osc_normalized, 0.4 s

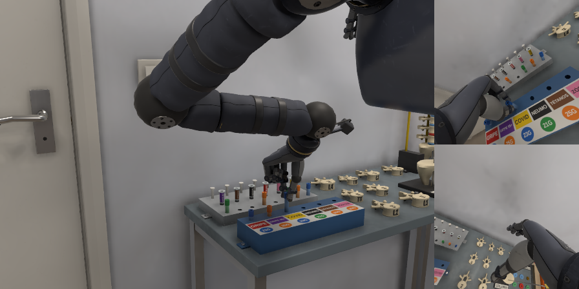R 529 -206 438, 0 0 -100, 100 0 0, 96, tips 15 -12 123, 21 106 124, 4 106 125, -13 107 122, -28 104 102. L 437 53 63, 4 0 -100, -98 -17 -4, 1, tips 15 -35 125, 16 -57 127, 6 -44 66, -10 -42 59, -22 -40 54. Camera -328 466 367, 93 -30 -21, -31 -95 -2

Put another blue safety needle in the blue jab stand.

[0.000, 0.000, 0.000, 0.000, 0.000, 0.000, -1.00, 0.000, 0.000, 0.000, 0.000, 0.000, 0.000, 0.000, 0.000, 0.000, 0.000, 0.000, 0.000, 0.000, 0.000, 0.000, -0.005, -0.002, -0.077, 0.000, 0.000, 0.000, 0.99, -0.004, 0.016, 0.001, -0.004, -0.013, 0.004, 0.000, 0.000, 0.000, 0.000, 0.000, 0.000, 0.000, 0.000, 0.000]
